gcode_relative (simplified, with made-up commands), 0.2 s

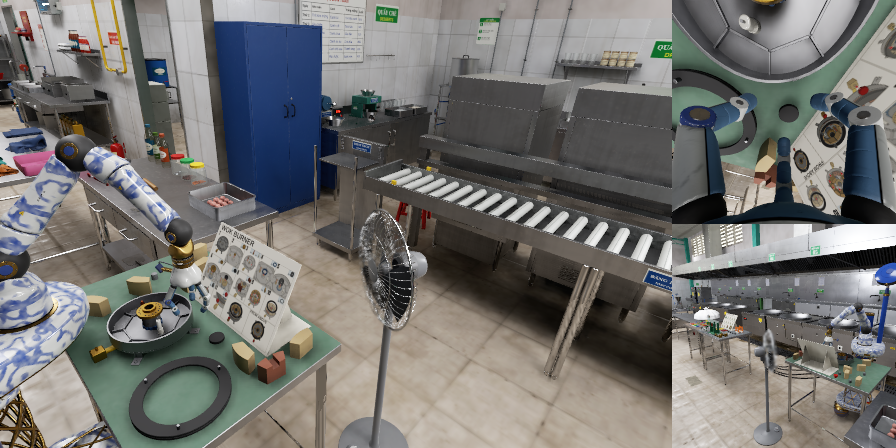R 319 -349 131, -1 0 -100, 92 -39 0, 69, tips 0 -43 146, 36 21 146, -37 21 146. Base. Camera -374 -1114 880, 83 35 -44, 40 -92 3

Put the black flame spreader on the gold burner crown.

G91 G1 X10.3 Y-41.3 Z-17.3 A0.0 B0.0 C0.0 S55.4
M100 (thumb) 0.0 6.0 -1.0
M100 (index) -8.9 -5.1 -1.7
M100 (middle) 8.7 -5.1 -1.7
